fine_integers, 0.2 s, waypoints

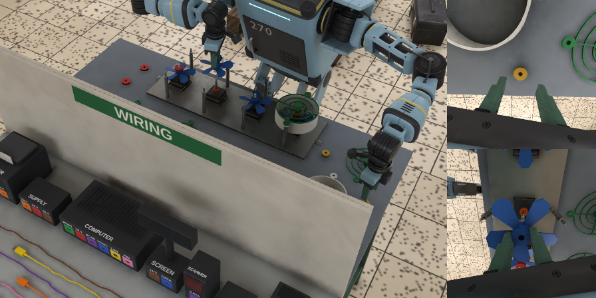R 318 -104 191, -5 -3 -100, 93 35 -6, 27. L 430 583 72, 0 0 -100, -99 10 0, 48. Base. Camera 1610 856 1445, -56 -40 -73, -59 81 1
31836,-10362,19148,-17725,-25567,794,2721,42988,58310,7170,21027,-23254,3,4778,0,0,0

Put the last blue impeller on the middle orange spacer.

31840,-10370,18601,-17657,-25590,732,2450,43001,58267,7194,21040,-23266,-2,4778,-1,15,-1
